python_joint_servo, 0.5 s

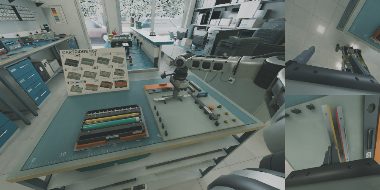R joints 99 66 -106 86 94 -82 -57, 467 -410 60, 1 0 -100, 97 -24 1, 1. L joints 2 113 11 113 116 -92 25, 333 390 220, 0 0 -100, 0 -100 0, 110. Torso joints 417. Base. Head -25 37. Camera 119 -37 424, 72 -34 -60, -42 -91 0
right.servo_j([1.723, 1.146, -1.851, 1.494, 1.644, -1.429, -0.992])
right.gripper.move(0.001)
left.servo_j([0.037, 1.964, 0.184, 1.969, 2.018, -1.611, 0.437])
left.gripper.move(0.110)
torso.move(0.417)
base.move(0.000, 0.000, 0.000)
head.move(-0.437, 0.644)

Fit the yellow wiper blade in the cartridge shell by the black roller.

right.servo_j([1.811, 1.026, -1.853, 1.723, 1.679, -1.472, -0.654])
right.gripper.move(0.000)
left.servo_j([0.038, 1.965, 0.185, 1.968, 2.020, -1.612, 0.437])
